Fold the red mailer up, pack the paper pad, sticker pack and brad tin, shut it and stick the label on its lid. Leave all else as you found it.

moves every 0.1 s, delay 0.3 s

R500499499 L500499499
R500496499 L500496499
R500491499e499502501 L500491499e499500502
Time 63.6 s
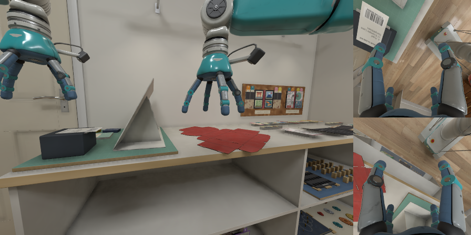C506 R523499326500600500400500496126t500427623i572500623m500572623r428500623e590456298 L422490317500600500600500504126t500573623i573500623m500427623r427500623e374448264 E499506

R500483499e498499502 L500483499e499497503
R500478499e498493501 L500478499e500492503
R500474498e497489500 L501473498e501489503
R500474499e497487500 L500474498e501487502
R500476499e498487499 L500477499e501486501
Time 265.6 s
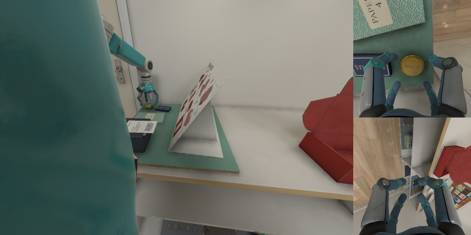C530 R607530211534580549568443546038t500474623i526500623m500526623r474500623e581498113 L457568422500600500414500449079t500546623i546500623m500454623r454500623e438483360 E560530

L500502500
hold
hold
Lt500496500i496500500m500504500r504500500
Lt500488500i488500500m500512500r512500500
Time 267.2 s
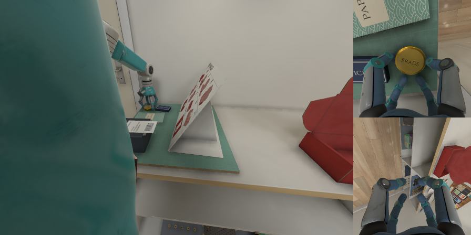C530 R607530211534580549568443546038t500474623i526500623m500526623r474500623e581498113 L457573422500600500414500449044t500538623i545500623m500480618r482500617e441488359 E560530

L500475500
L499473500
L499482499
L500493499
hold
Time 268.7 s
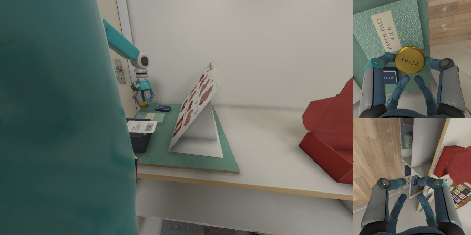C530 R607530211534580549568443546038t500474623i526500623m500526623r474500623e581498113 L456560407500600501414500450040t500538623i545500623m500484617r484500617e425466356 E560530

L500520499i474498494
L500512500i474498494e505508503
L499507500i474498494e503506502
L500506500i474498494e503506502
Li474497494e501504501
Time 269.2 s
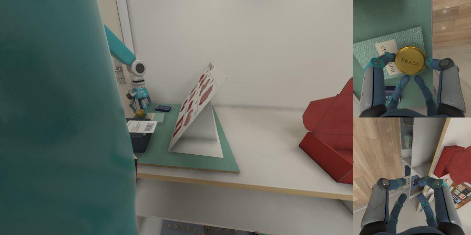C530 R607530211534580549568443546038t500474623i526500623m500526623r474500623e581498113 L455567395500600500414500450040t500538623i545500623m500484617r484500617e422464355 E560530

Li474497494
L500500500i474497494
Li474497494
Lt500488498i480498497
Lt500496500i493499500
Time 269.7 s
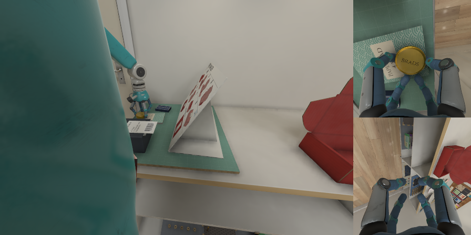C530 R607531211534580549568443546038t500474623i526500623m500526623r474500623e581498113 L454571396500600500414500450040t500538623i545500623m500484617r484500617e423466355 E560530

Lt500501500i501500500m500499500r499500500
Lt500501499i502500500m500498500r498500500
hold
hold
hold
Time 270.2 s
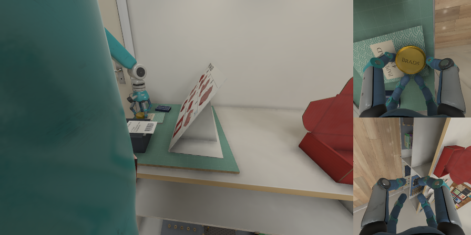C530 R607531211534580549568443546038t500474623i526500623m500526623r474500623e581498113 L454571396500600500414500450042t500540623i547500623m500484617r484500617e423466355 E560530

Lt500503500i504500500m500494501r494500501
L500498500t500504500i506500500m500486503r486500503
Lt500513500i515500500m500473505r473500505
Lt500515501i518500500m500471505r471500505
Lt500508500i509500500m500477502r477500502
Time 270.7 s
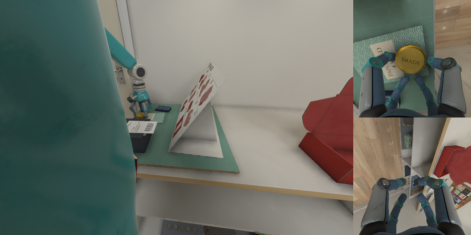C530 R607531211534580549568443546038t500474623i526500623m500526623r474500623e581498113 L455571396500600500414500450047t500542623i548500623m500481618r481500618e423466355 E560530

Li499500500m500486500
Li493500500m500491500r494500500
Lt500499500i492500500m500496500
Li494500500m500499500
Lr499500500
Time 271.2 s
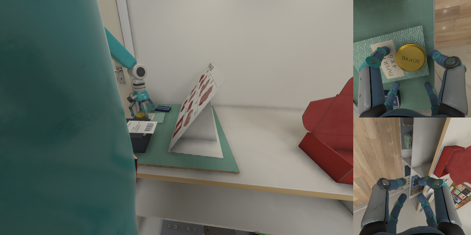C530 R607531211534580549568443546038t500474623i526500623m500526623r474500623e581498113 L455570396500600500414500450093t500555623i563500623m500449623r449500623e423466355 E560530

hold
hold
L499488499
L499477499
L499472500
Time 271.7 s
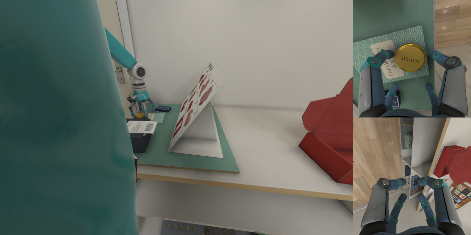C530 R607531211534580549568443546038t500474623i526500623m500526623r474500623e581498113 L455570396500600500414500450095t500554623i555500623m500446623r446500623e423466355 E560530

L503474502500497500500t500505500i504500500m500495500r495500500
L517481513500485500500
L531489524500473500500
L539493530500466500500t500504500i504500500m500496500r496500500
L540493531500465500500
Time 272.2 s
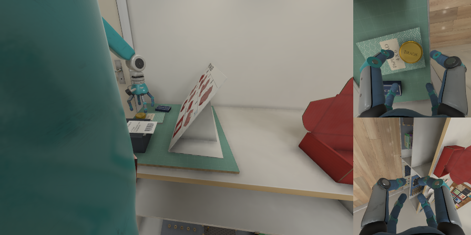C530 R607531211534580549568443546038t500474623i526500623m500526623r474500623e581498113 L455561396500600500414500448097t500555623i555500623m500445623r445500623e422458354 E560530

L540492531501465500500i503500500
L537493528501467501500
L523496517500480500500
L508498506500493500500
hold
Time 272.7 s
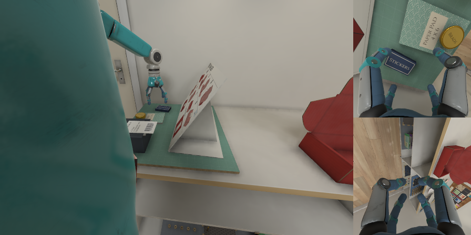C530 R607531211534580549568443546038t500474623i526500623m500526623r474500623e581498113 L474556411500600500457500410109t500561623i561500623m500439623r439500623e434471360 E560530

hold
hold
L500499500
hold
L500499500
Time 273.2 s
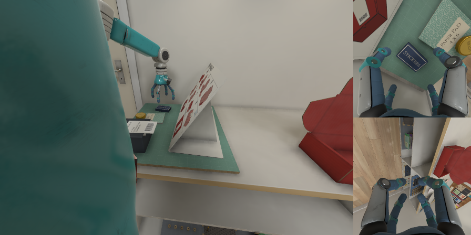C530 R607531211534580549568443546038t500474623i526500623m500526623r474500623e581498113 L480555416500600500475500403109t500562623i562500623m500439623r439500623e441476361 E560530

hold
hold
hold
L499509500500499500500
L500519500
L500524499500499500500
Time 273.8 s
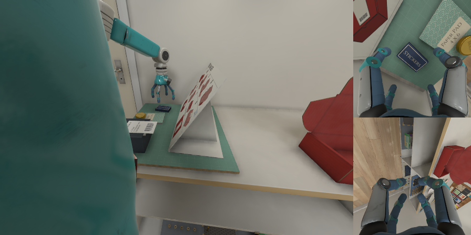C530 R607531211534580549568443546038t500474623i526500623m500526623r474500623e581498113 L480555416500600500474500403109t500562623i562500623m500439623r439500623e441476361 E560530

L500522500
L500520499
L500516499
L499515500
L499514500
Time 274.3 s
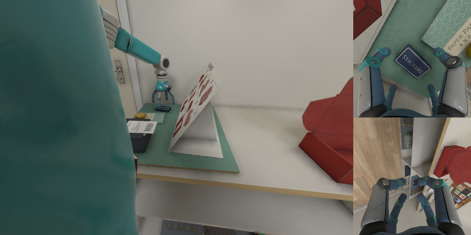C530 R607531211534580549568443546038t500474623i526500623m500526623r474500623e581498113 L480565416500600500476500403109t500562623i562500623m500439623r439500623e443482361 E560530

L500508500
L500505499
Lt500499501
hold
hold
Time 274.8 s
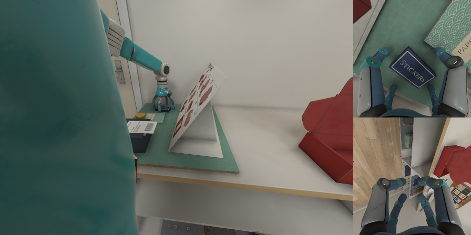C530 R607531211534580549568443546038t500474623i526500623m500526623r474500623e581498113 L480571416500600499476499403110t500563623i562500623m500439623r439500623e447487361 E560530

L500502499t500498501
L500501499t500494501i496500500m500504500r503500500
Lt500487500i488500500m500512500r511500500
Lr511500500
Li496500500m500504500r504500500
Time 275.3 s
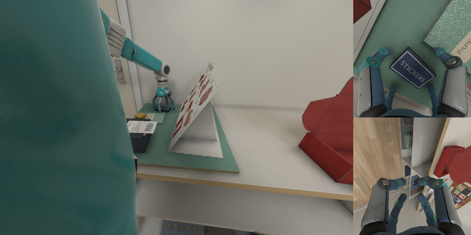C530 R607531211534580549568443546038t500474623i526500623m500526623r474500623e581498113 L480571416500600498476498403110t500562623i562500623m500439623r439500623e447487361 E560530

L500501501i496500500m500504500r504500500
Lt500504501i495500500m500505500r504500500
Lt500499501i486500499m500514499r514500499
Lt500498500i499500500m500501500r502500500
Li496500500m500503500r504500500
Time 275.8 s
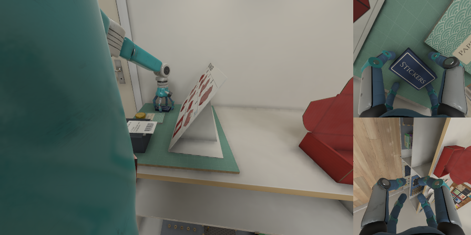C530 R607531211534580549568443546038t500474623i526500623m500526623r474500623e581498113 L480572416500600499476499403087t500550623i551500623m500450623r449500623e446487360 E560530

Lt500498499i501500500m500494500r499500500
Lt500498500m500501500
Lt500496500
Lt500495500
Lt500498500i496500500m500503500r504500500
Lt500494499i487500499m500511498r512500499
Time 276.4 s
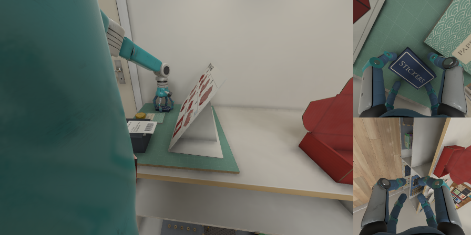C530 R607531211534580549568443546038t500474623i526500623m500526623r474500623e581498113 L480572416500600500476500403080t500548623i548500623m500455623r451500623e446487360 E560530

Lt500488498i478500497m500519496r521500497
Lt500486497i474500495m500522495r526500495
Lt500504501i496500500m500491502r505500500
Lt500509502m500485503r505500500
Lt500509501m500483502r506500500
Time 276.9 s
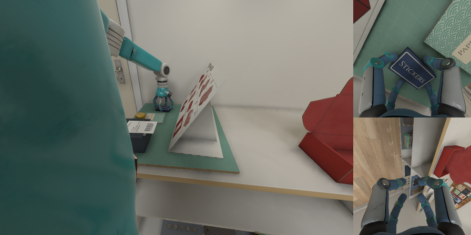C530 R607531211534580549568443546038t500474623i526500623m500526623r474500623e581498113 L480572416500600500476500403054t500537622i546500623m500469621r453500623e446487360 E560530

L499498500t500503500i494500500m500493500r508500500
L499495500i493500500m500499500
L499491500t500499500i492500500r509500500
L500485500i491500499r510500499e497486502
L500480500i490500499e495484502
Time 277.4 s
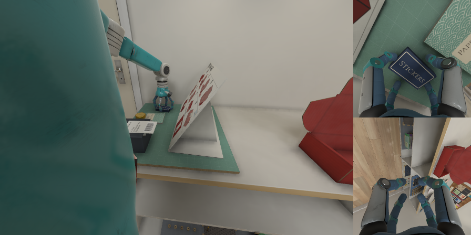C530 R607531211534580549568443546038t500474623i526500623m500526623r474500623e581498113 L480572416500600500476500403076t500544623i547500623m500455623r453500623e446487360 E560530

L499475500500499500500i489500499r511500499
L499474499r511500499
L500481499i488500499r512500499
Li487500499
Lr513500499
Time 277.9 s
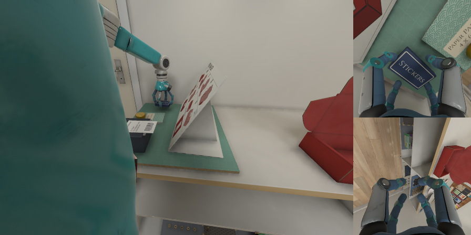C530 R607530211534580549568443546038t500474623i526500623m500526623r474500623e581498113 L480562416500600500477500403074t500544623i547500623m500456623r453500623e443480361 E560530

Li486500499r514500499
L499499500i485500498r514500498
Li484500498r515500498
L498499495500507500500
L497499488500516500500i483500498r516500498
L496498484500521500500r517500498
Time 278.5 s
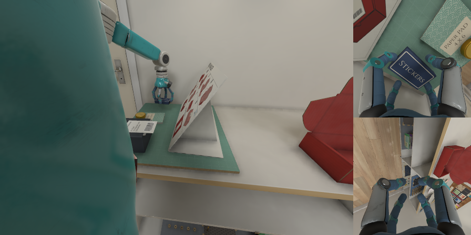C530 R607530211534580549568443546038t500474623i526500623m500526623r474500623e581498113 L480559416500600500477500403074t500544623i547500623m500457623r454500623e442477361 E560530

L496497484500523499500i482500497
L497498484500523499500i481500497r518500498
L497498484500523500500i480500497r518500497
L496498483500523500500r519500497
L496498483500522500500i480500497r520500497
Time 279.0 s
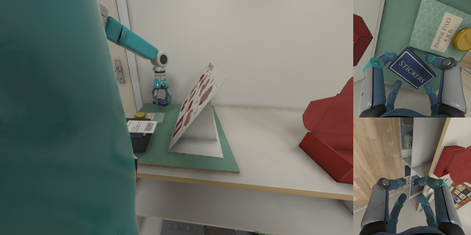C530 R607530211534580549568443546038t500474623i526500623m500526623r474500623e581498113 L479559409500600500447500415074t500544623i547500623m500457623r454500623e437474360 E560530

L496499484499522500500i479500497
L496499484499523500500r521500497
L496498484500523500500i478500496r521500496
L496497484500522500500i477500496r522500496
L497498484500522500500
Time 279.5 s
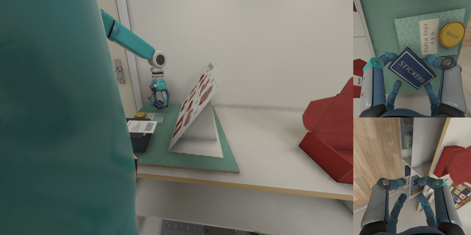C530 R607530211534580549568443546038t500474623i526500623m500526623r474500623e581498113 L477559400500600500416500445074t500544623i547500623m500457623r454500623e431469359 E560530

L497498484500522500500i476500496r523500496
L496499483500523500500
L496499484500522500500i475500495r524500495
L497507488499516500500i474500495
L499518495r525500495
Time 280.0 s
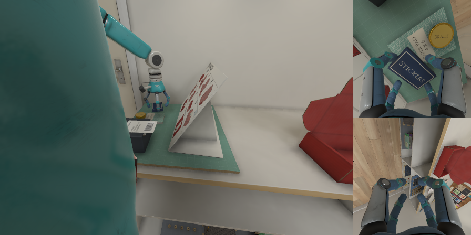C530 R607530211534580549568443546038t500474623i526500623m500526623r474500623e581498113 L476558392500600500401500484074t500544623i547500623m500457623r454500623e427465357 E560530

L500521499i473500495
L500514500r526500495
L499508500i472500494r526500494
L499507500r527500494
L499505500i471500494
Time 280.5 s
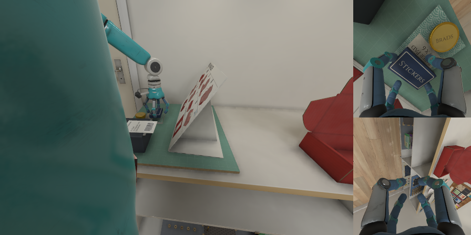C530 R607530211534580549568443546038t500474623i526500623m500526623r474500623e581498113 L475565388500600500400500503074t500544623i546500623m500457623r454500623e427467357 E560530

Lr528500494
L500499499i470500494
Li470500493r529500493
Li469500493
Lr530500493
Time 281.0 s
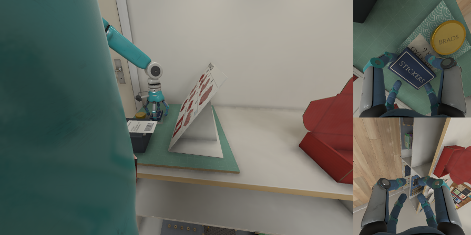C530 R607530211534580549568443546038t500474623i526500623m500526623r474500623e581498113 L475568388500600500400500503074t500544623i546500623m500457623r454500623e428470357 E560530

hold
Li468500492r531500492
L499498500
Li467500492
Lr532500492
Li466500491
Lt500507500i472500494m500493500r527500494
Lt500511500i477500497m500489500r522500497
Li478500497r520500497
Li480500498r519500498
Li481500498r517500498
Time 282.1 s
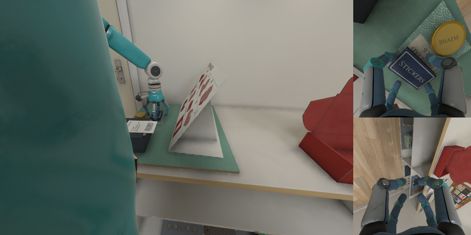C530 R607530211534580549568443546038t500474623i526500623m500526623r474500623e581498113 L475568388500600500400500503080t500547623i546500623m500453624r454500623e428470357 E560530

Li482500498r516500498
Li484500499r515500499
Li486500499r513500499
Li487500499r512500499
Li489500499r511500500
Li490500499r509500500
Li492500499r508500500
Li493500500r507500500
Li495500500r506500500
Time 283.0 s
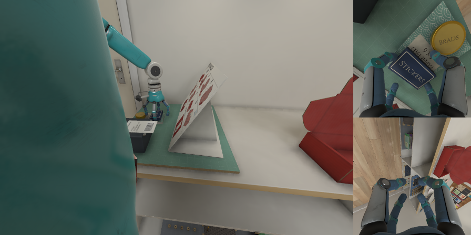C530 R607530211534580549568443546038t500474623i526500623m500526623r474500623e581498113 L475568388500600500400500503095t500554623i547500624m500446623r453500624e428470357 E560530

Li496500500r505500500
Li497500500r503500500
Li499500500r502500500
Li500500499r501500500
Li501500500r500500499
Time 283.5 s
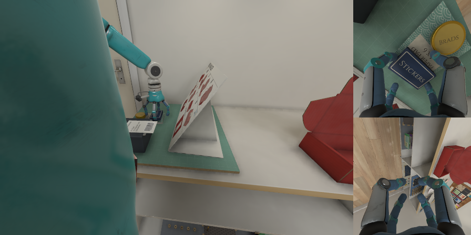C530 R607530211534580549568443546038t500474623i526500623m500526623r474500623e581498113 L475568388500600500400500503095t500554623i547500624m500446623r452500624e428470357 E560530

Li502500500r498500499
Li503500500r497500499
Li504500500r496500500
Li504500500r496500500
hold
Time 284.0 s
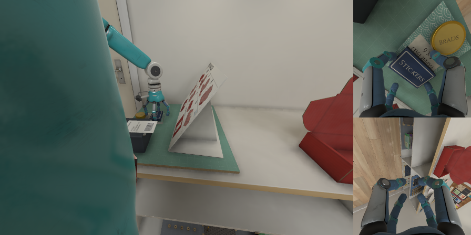C530 R607530211534580549568443546038t500474623i526500623m500526623r474500623e581498113 L475568388500600500400500503095t500554623i549500624m500446623r451500623e428470357 E560530

Lr498500500
hold
Lr499500500
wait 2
L500486500
L500474500
L500469500
L499472499500501499500t500504500i505500500m500496500r495500500
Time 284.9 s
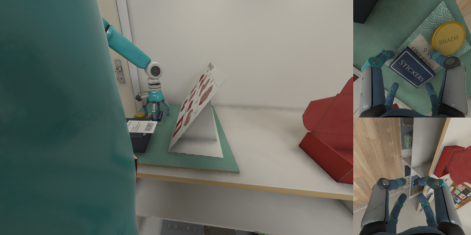C530 R607530211534580549568443546038t500474623i526500623m500526623r474500623e581498113 L475568388500600500400500503095t500554623i553500624m500446623r446500623e428470357 E560530

L497483500500505500500t500505500i506500500m500495500
L495494500500509500500t500503500i504500500
L495499500500511500500t500507500i507500500m500493500r493500500
L495500500500512500500t500503500i503500500m500497500r497500500
L495500500500512500500t500509500i510500500m500490500r490500500
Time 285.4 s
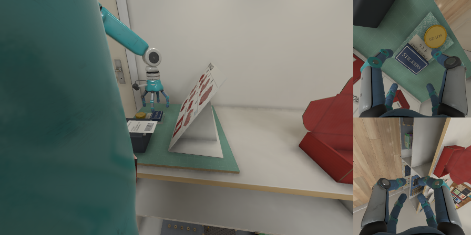C530 R607530211534580549568443546038t500474623i526500623m500526623r474500623e581498113 L474556388500600500400500508102t500558623i558500624m500442624r442500623e425460356 E560530

L494500500500512500500t500502500i503500500m500497500r497500500
L494500500500511500500t500509499i509500499m500491499r491500499
L494500500500511500500t500503500i502500500m500498500r498500500
L494499500500512500500t500510497i510500497m500490497r490500497
L494499500500512500500t500502500i502500500m500498500r498500500
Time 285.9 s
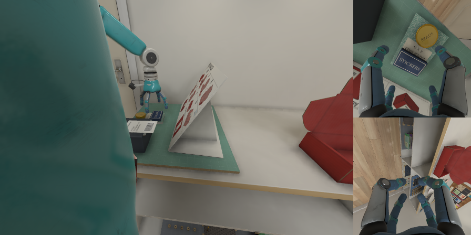C530 R607530211534580549568443546038t500474623i526500623m500526623r474500623e581498113 L471556388500600500404500529119t500566623i566500624m500434624r434500623e424459355 E560530

L495499500500511499500t500509496i509500496m500491496r491500496
L495500500500511499500t500500501i501500500m500499500r499500500
L494500500500512500500t500508495i508500495m500492495r492500495
L494500500500512501500t500501499i502500499m500498499r498500499
L494500500500512500500t500509494i510500494m500491494r490500494
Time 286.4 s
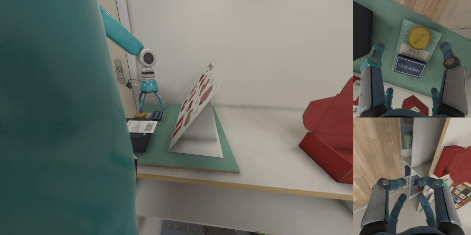C530 R607530211534580549568443546038t500474623i526500623m500526623r474500623e581498113 L469556388501600500413500549126t500577621i576500622m500424621r424500621e423458354 E560530

L494500500500511500500t500501499i502500499m500498499r498500499
L494499500500511500500t500509494i509500494m500491494r491500494
L495499500500511500500t500515489i516500489m500484489r484500489
L497499500500507500500t500517488i517500487m500483487r483500487
hold
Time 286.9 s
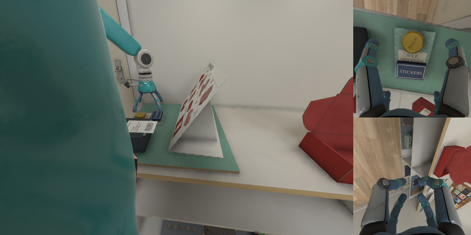C530 R607530211534580549568443546038t500474623i526500623m500526623r474500623e581498113 L466557388500600500426500567126t500583617i583500618m500417617r417500617e423457354 E560530

L499499500t500504496
hold
hold
hold
L500509500
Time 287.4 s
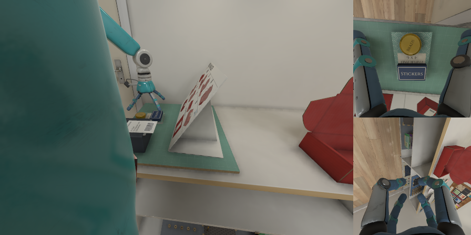C530 R607530211534580549568443546038t500474623i526500623m500526623r474500623e581498113 L465557388500600500431500573126t500600604i599500606m500402606r402500607e422456354 E560530

L501519499
L501524499500501500500e505518505
L501523500e506517505
L501519500
L500517500
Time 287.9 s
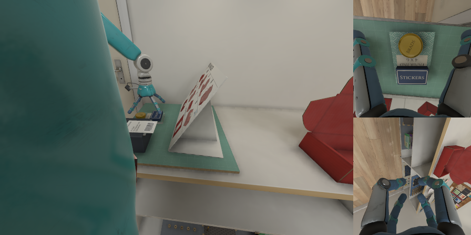C530 R607530211534580549568443546038t500474623i526500623m500526623r474500623e581498113 L465563388500600500431500573126t500600604i599500606m500402606r403500607e423460354 E560530

L499516500
L499514499
L500508499
hold
hold
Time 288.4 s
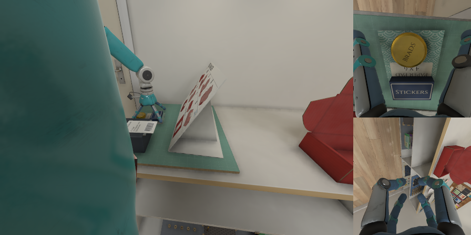C530 R607530211534580549568443546038t500474623i526500623m500526623r474500623e581498113 L465573388500600500432500573126t500600604i599500606m500402606r403500607e425468356 E560530

hold
Lt500491506i497500502m500509506r509500506
Lt500488509i493500505m500513509r513500509
Lt500489509i494500504m500513509r513500509
Lt500493506i499500500m500511508r511500508
Lt500490507i502500497m500513508r513500508
Lt500488508i508500493m500509506r509500506
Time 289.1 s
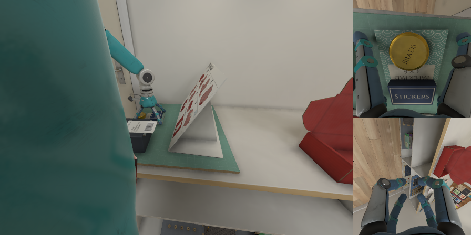C530 R607530211534580549568443546038t500474623i526500623m500526623r474500623e581498113 L465575388500600500432500573126t500593610i595500610m500409611r409500612e425470356 E560530

Lt500492504m500508504r509500504
Lt500487505i497500502m500521507r521500507
Lt500479506i483500511m500535508r536500508
Lt500479506i481500512m500538508r537500508
L499500498i486500508r536500507
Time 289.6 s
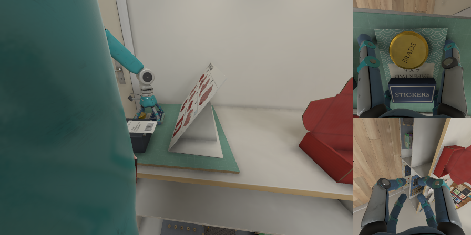C530 R607531211534580549568443546038t500474623i526500623m500526623r474500623e581498113 L465574388500600501432500573126t500580620i594500610m500419619r419500619e425470357 E560530

L500497498i489500506
L500491498
L500483499i490499505r535499507
L499476500i491499505m499537508r535499507
L499472500i491499505m499537508r535499507
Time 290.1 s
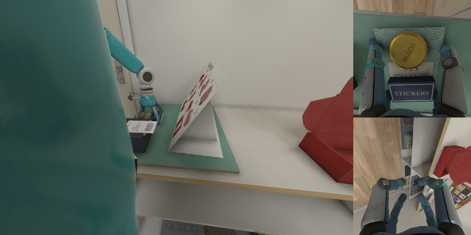C530 R607530211534580549568443546038t500474623i526500623m500526623r474500623e581498113 L465574388499600500432499573126t500573622i584500618m500421619r423500620e425469356 E560530

L500476500i491499505m499537508r536498507
L500487500i492498504m499538507r536498506
Li492498504m498538507r536498506
Li492498504m498538507r536498506
Li492498504m498538507r536497506
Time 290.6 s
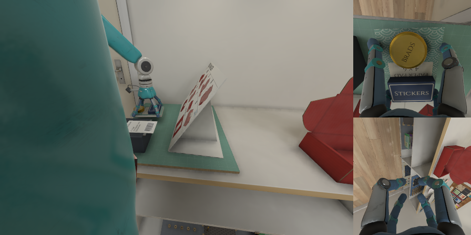C530 R607530211534580549568443546038t500474623i526500623m500526623r474500623e581498113 L465563388500600501432500573126t500573622i584500618m500421619r423500620e423460355 E560530

L500488497500502500500t499485503i492497504m498539508r536497507
L500471493500504500500t499485503i493497504m498539508r536497507
L501458490500506500500i493497504m498539508r536497507
L503454488500507500500t499485504i493497504m497539508r536496507
L504455487500507500500t499485504i493496504m497540508r536496507
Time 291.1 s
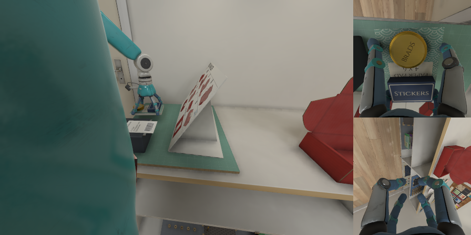C530 R607530211534580549568443546038t500474623i526500623m500526623r474500623e581498113 L465559387500600500433500575126t500573622i584500618m500421619r424500620e423459354 E560530

L505456486500508500500t499485504i494496504m497540508r536496507
L508458484499508500500t499485504i494496504m497540508r536495507
L512460483499507500500t499485504i494496504m497540508r537495507
L515461482500507500500t499486504i493496504m497541508r537495507
L517462481500507500500t499486504i493496504m497541508r537495507
